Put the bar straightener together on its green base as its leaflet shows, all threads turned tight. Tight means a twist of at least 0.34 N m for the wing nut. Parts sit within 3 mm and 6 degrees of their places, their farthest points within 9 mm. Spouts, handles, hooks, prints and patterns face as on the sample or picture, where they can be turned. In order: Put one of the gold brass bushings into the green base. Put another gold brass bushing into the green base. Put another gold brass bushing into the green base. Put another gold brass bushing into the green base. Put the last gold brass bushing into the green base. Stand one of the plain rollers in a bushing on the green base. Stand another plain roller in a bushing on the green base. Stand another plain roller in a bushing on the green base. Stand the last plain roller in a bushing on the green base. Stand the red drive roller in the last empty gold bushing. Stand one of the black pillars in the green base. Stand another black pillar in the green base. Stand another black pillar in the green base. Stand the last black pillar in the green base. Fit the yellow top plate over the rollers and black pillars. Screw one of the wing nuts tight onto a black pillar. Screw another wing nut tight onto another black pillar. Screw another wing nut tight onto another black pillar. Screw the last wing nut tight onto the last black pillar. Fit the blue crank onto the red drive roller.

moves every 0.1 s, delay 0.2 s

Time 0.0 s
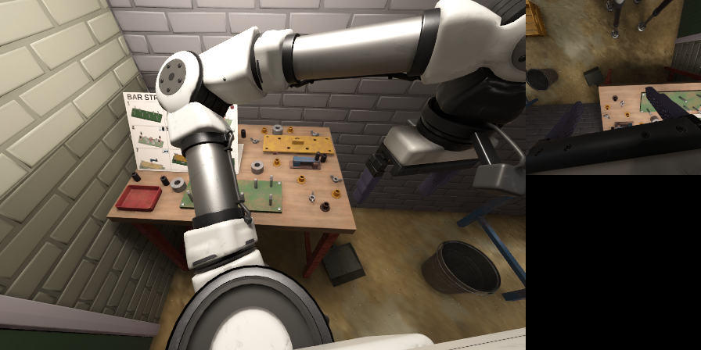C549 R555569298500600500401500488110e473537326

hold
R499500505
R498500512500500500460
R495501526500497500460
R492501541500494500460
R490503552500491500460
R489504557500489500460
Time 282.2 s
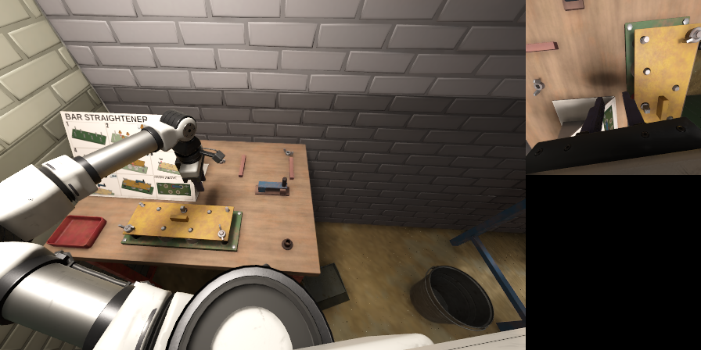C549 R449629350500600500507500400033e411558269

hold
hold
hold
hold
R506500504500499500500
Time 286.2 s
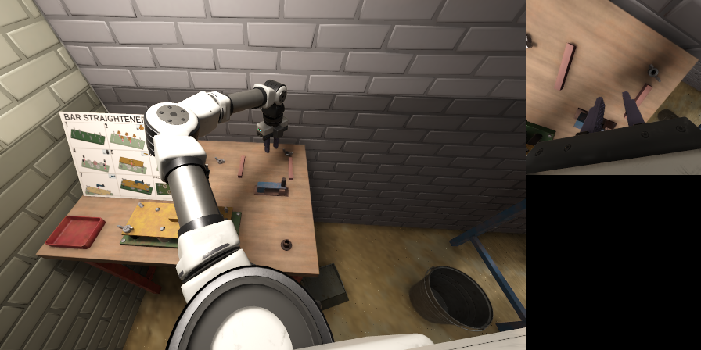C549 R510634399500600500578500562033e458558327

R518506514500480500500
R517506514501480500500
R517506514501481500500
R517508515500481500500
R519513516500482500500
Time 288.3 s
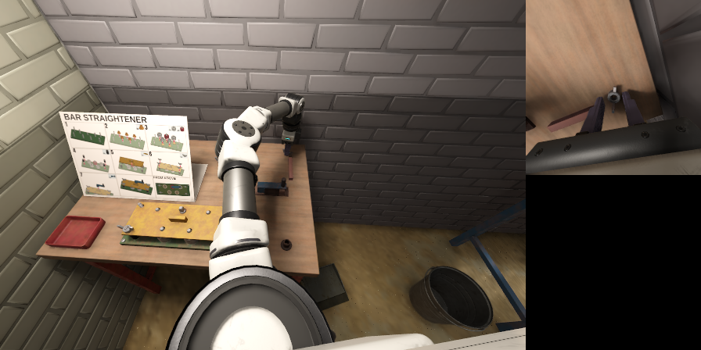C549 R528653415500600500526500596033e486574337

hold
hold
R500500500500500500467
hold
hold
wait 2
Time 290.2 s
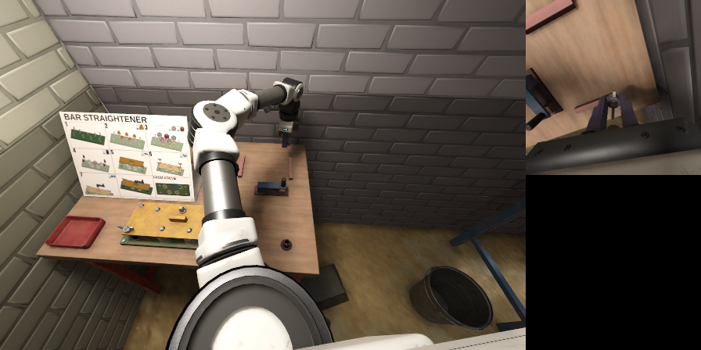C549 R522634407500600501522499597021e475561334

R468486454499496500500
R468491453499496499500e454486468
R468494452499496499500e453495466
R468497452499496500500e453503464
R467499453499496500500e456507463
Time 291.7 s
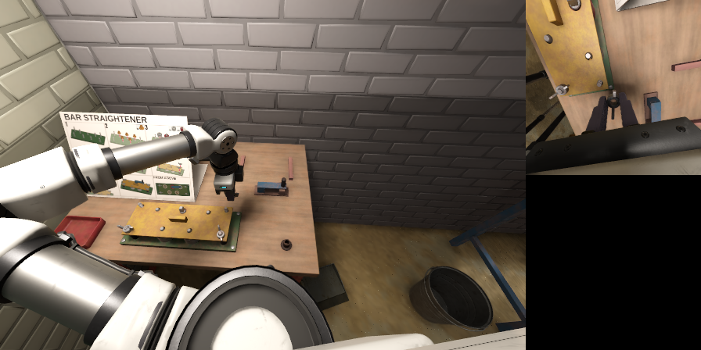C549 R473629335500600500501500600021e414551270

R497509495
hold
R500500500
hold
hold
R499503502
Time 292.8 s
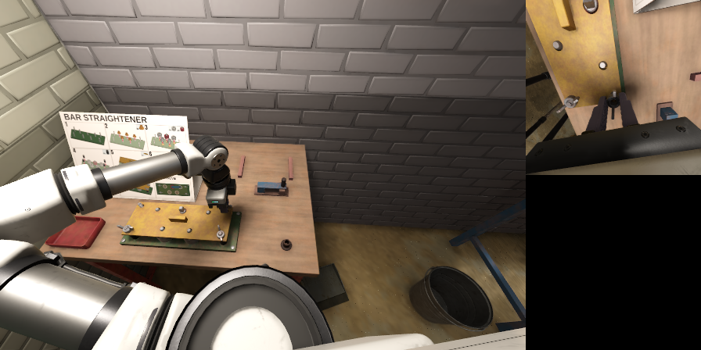C549 R470636333500600499501501600021e412553267

R500507500
R500505500
R500503500
hold
hold
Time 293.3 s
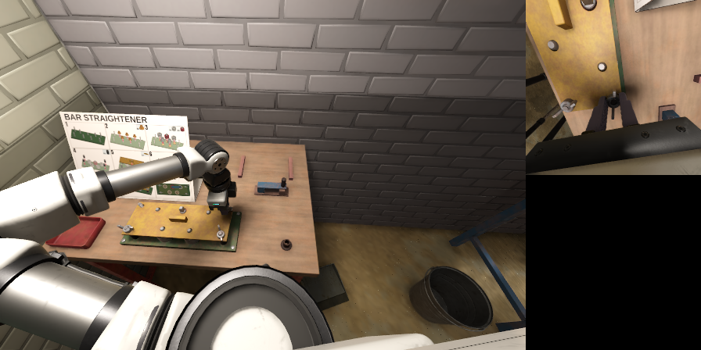C549 R470638333500600500500500600021e412555268

R500503500500522500500
R500503500500543500500
R500503500500554500500
R500503500500555500500
R500503500500556499500e498510499
R500503500500556499500
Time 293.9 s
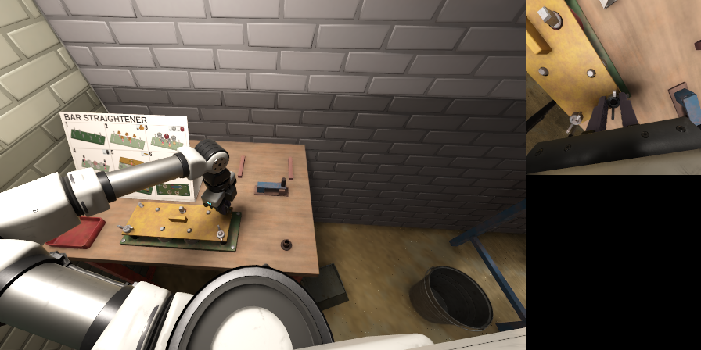C549 R470638333500600500546500589021e412555268

R500503499500555500500
R500503499500555500500
R500503499500556500500
R499503499500556500500
R499503499500556500500
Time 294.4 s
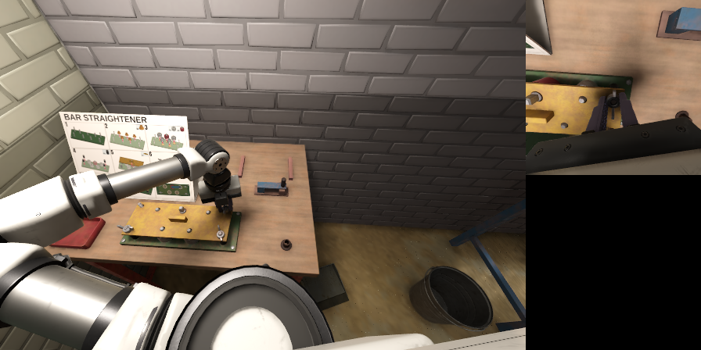C549 R470638333500600500599500513021e411558268

R499503499500555500500
R499503499499555500500e498508499
R498503499499555500500
R498503499500556500500
R498503499500556500500
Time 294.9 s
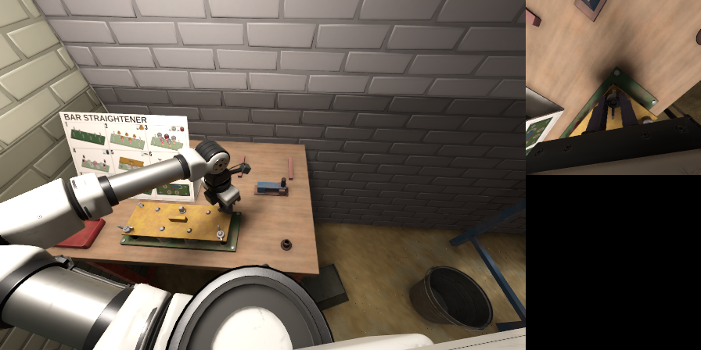C549 R470638333500600500567500426021e411560268

R498503500499555500500
R498503500499555500500
R498503500500555500500
R498503500500556500500
R498503501500556501500
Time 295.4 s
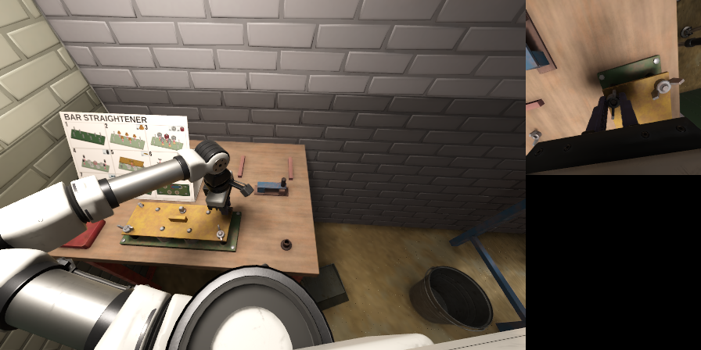C549 R470638333500600500477500403021e410562268

R498503501500555501500
R498503501500555500500
R498503501500555500500e499505499
R498503501500556501500
R499503502500556500500
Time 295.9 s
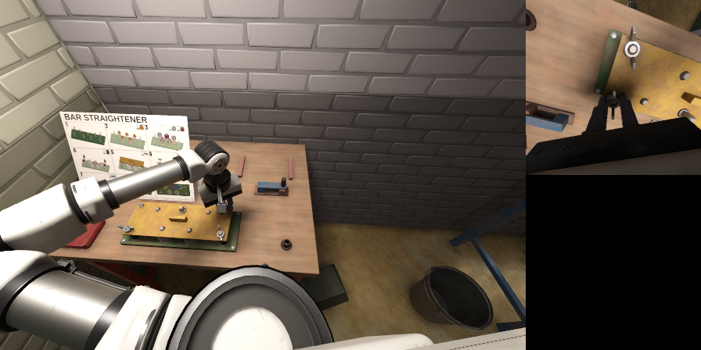C549 R470638333500600500407500464021e410563267

R499503502500555500500
R499503502501552500539e500507501
R499501502501534500500e498512498
R500500501500514500500
Re499508500
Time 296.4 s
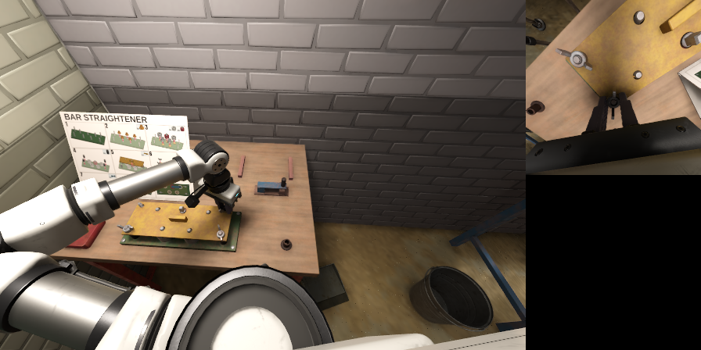C549 R470639333500600500416500555021e410564267

hold
hold
hold
hold
R500500501
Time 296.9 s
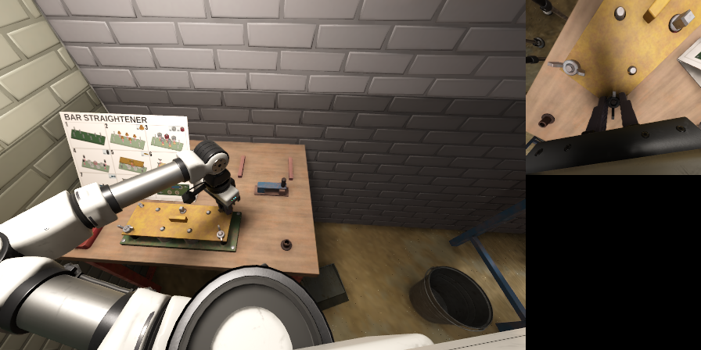C549 R470639332500600499423500564021e410568267

hold
hold
hold
R500500500500478500500
R500500500500456500500
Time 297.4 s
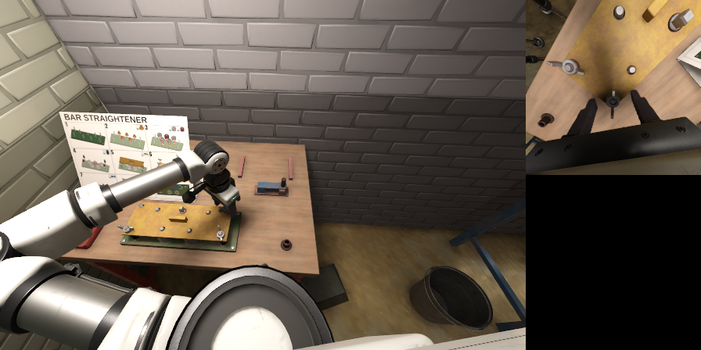C549 R470639333500600500423500564060e410568267

R500500500500444500500
R500500500500443500500
R500500500500443500500
R500500500500443500500e501500501
R500500500500443500500
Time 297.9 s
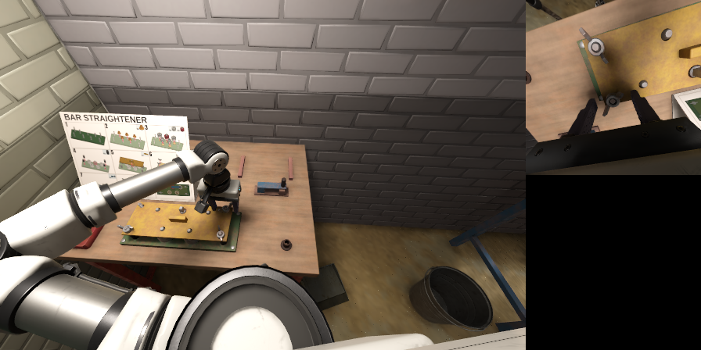C549 R470639333500600500400500501060e410567267

R500500500500443500500
R500500500500443500500
R500501500500443500500
R500501500500443500500e500500500
R500500500500443500500
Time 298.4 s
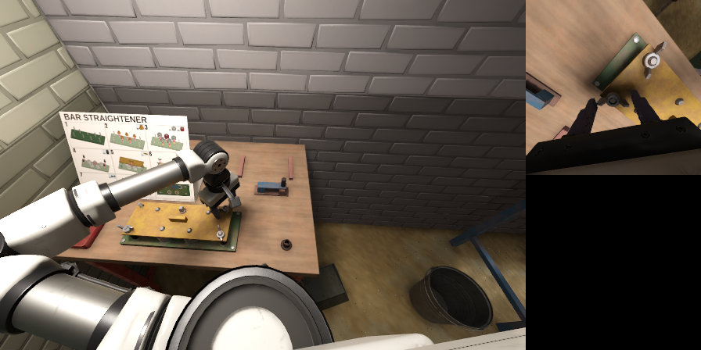C549 R470638333500600500446500416060e410566267

R500500500500443500500
R500500500500443500500
R500500500500443500500e500499500
R500500500500443500500
R500500500500443500500
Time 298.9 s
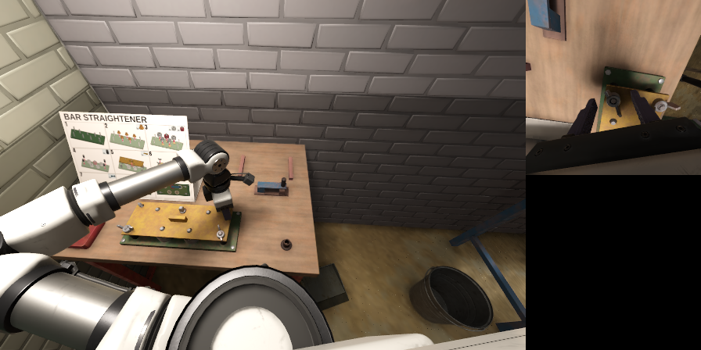C549 R470639333500600500542500409060e410564267

R500500500500443500500
R500500500500444500500e500500500
R500500500500444500500
R500500500500443500500
R500500500500443500500
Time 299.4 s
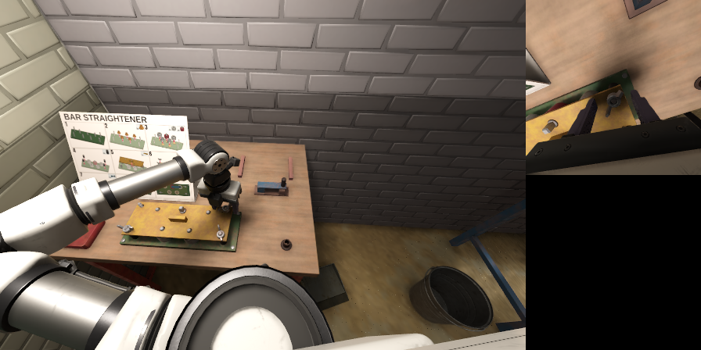C549 R470639333500600500599500486060e410564267

R500501500500443500500
R500501500500443500500e500499500
R500500500500443500500
R500500500500443500500
R500500500500443500500
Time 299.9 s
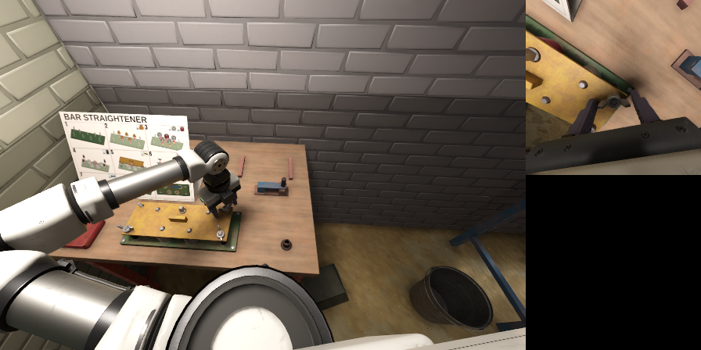C549 R470639333500600500565500576060e410563267

R500500500500443500500
R500500500500443500500e501498501
R500500500500447500500
R500500500500465500500
hold
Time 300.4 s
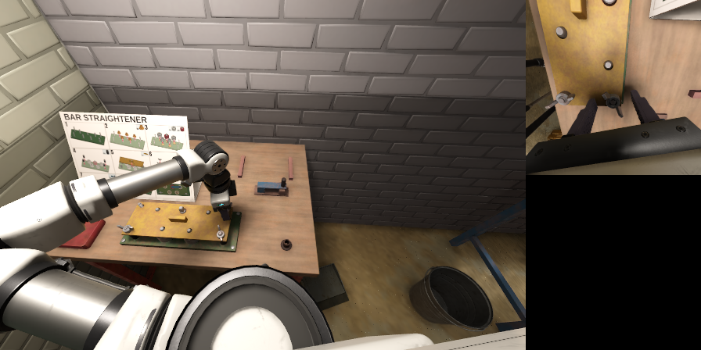C549 R470639333500600500471500596060e411561267

hold
R500500500500500500460
R500500500500500500460
R500500500500500500460
R500500500500500500460
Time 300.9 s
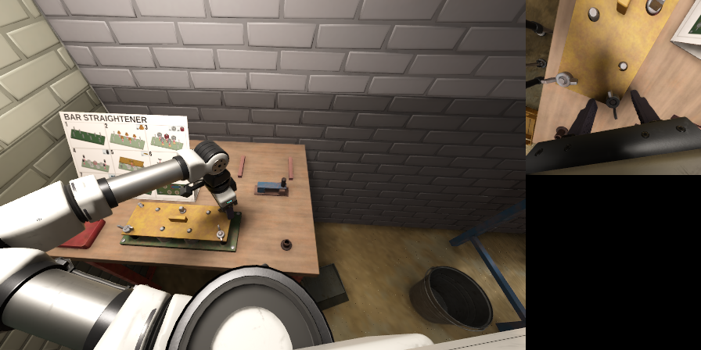C549 R470639333500600500443500582060e411560267

R500500500500500500460
hold
hold
hold
hold
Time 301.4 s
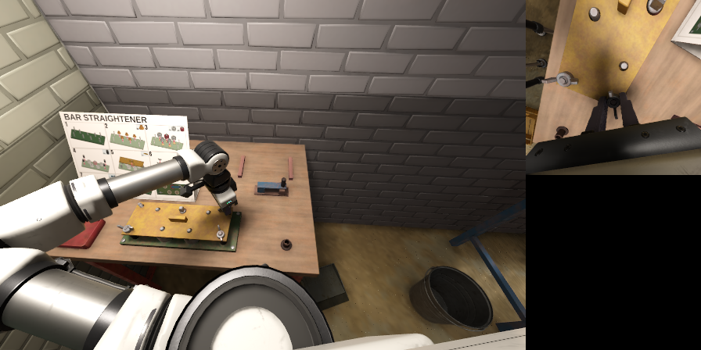C549 R470639333500600500443500582022e411560267

hold
R500500501500522500500
R500500501500545500500
R500500500500557500500
R500500500500557500500e500506501
R500500500500557500500
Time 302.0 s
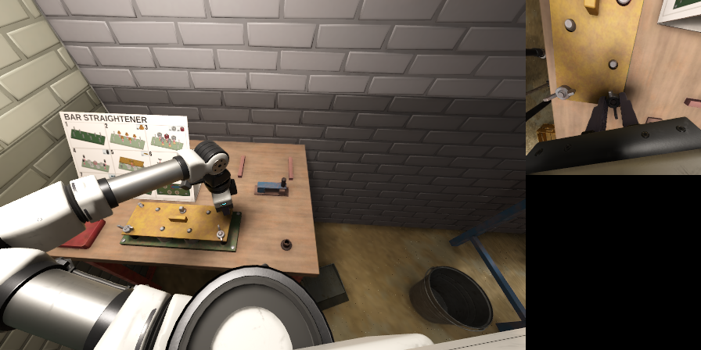C549 R470639333500600500479500598022e411561267

R500500500500557500500
R500500500500557500500
R500500500500557500500
R499500500500557500500
R499500500500557500500
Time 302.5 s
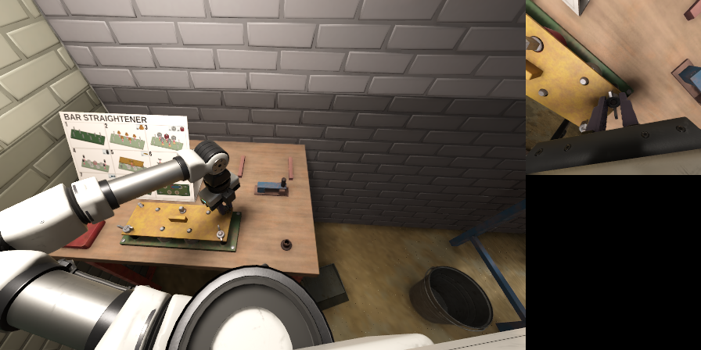C549 R470639333500600500571500570022e410563267

R499500500500557500500e499505499
R499500500500558500500
R499500500500557500500
R499500500500557500500
R499500500500557500500
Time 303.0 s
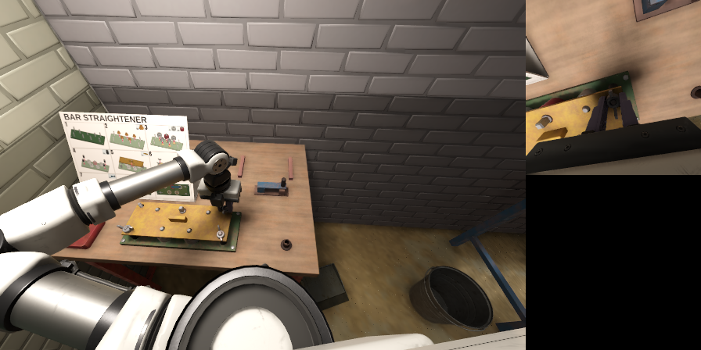C549 R470639333500600500597500477022e410564267

R499500500500557500500
R499500500500557500500
R498500500500557500500
R498500500500557500500e499505498
R498500500500557500500
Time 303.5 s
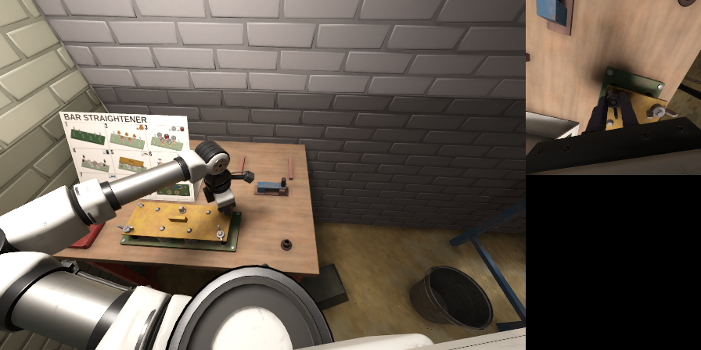C549 R470639333500600500533500406022e410565267

R498500500500557500500
R498500500500557500500
R498500500500557500500
R498500501500557500500
R499500501500557500500
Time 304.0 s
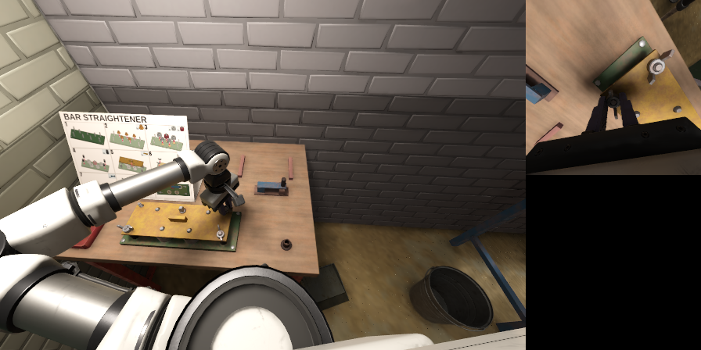C549 R470639333500600500431500428022e410566267

R499500501500557500500
R499500501500557500500
R499500501500556500500e499504499
R499500501500548500500
R499500501500540500500
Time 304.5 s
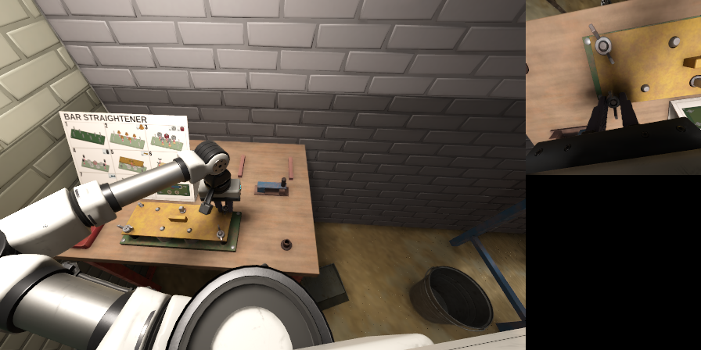C549 R470639333500600500400500510022e410566267

R498500501500534500539e501489500
R498500500500524500500e504478502
hold
hold
R499500500500500500500
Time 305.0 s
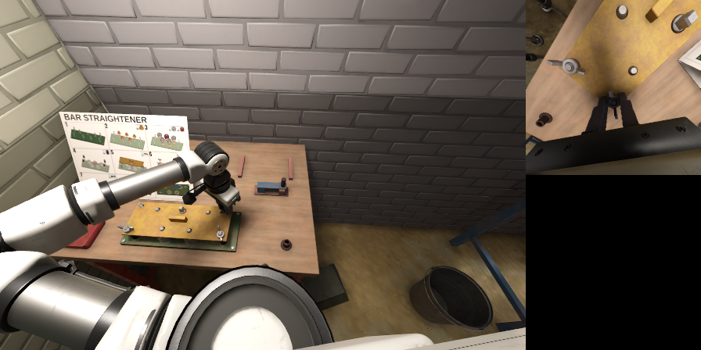C549 R469639333500600500423500564029e410563267

hold
hold
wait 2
R501500500500497500500
R502500501500479500500
R502500501500458500500
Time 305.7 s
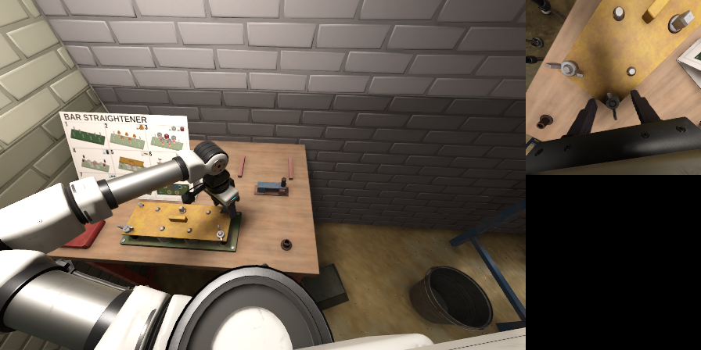C549 R469639333500600500423500564061e410562267

R500500500500446500500
R500500499500443500500
R500500499500443500500
R500500500500443500500
R500500501500443500500
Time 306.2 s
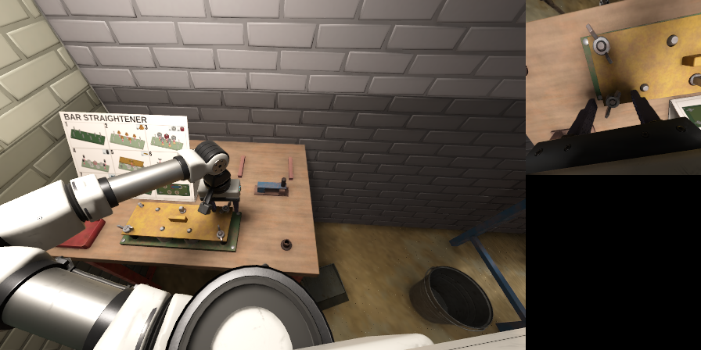C549 R470639333500600500400500491061e411560268

R500500501500443500500
R500500500500443500500
R500500500500443500500
R500500500500443500500
R500500500500443500500
